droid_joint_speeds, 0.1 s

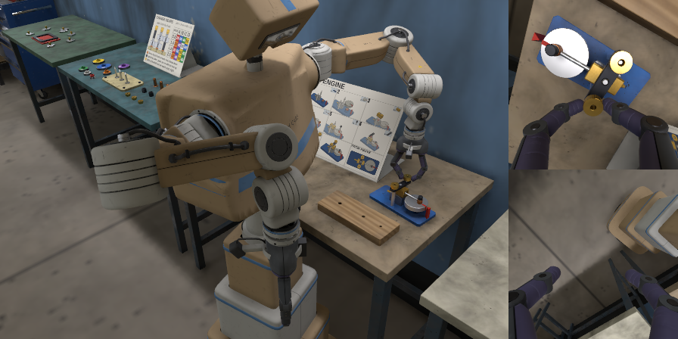R joints 139 55 -122 125 -83 26 29, 305 -358 1157, 0 0 -100, -57 82 0, 80, tips 0 -49 146, 0 48 147. L joints 91 66 -110 116 -72 -8 151, 298 399 962, 0 -1 -100, -98 -22 0, 20, tips 0 18 146, 0 -18 146. Torso joints 624. Base. Camera 604 -813 1794, -50 67 -55, 82 57 -7

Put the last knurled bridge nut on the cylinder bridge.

[0.00, 0.00, 0.00, 0.00, 0.00, 0.00, 0.00, 0.36, 0.000, 0.000, 0.000, 0.000, 0.000, 0.000, 0.00, 0.00, -0.01, -0.04, 0.00, 0.02, -2.13, 0.96, 0.000, -0.010, 0.007, 0.000, 0.012, 0.000, 0.000, 0.000, 0.000, 0.00]
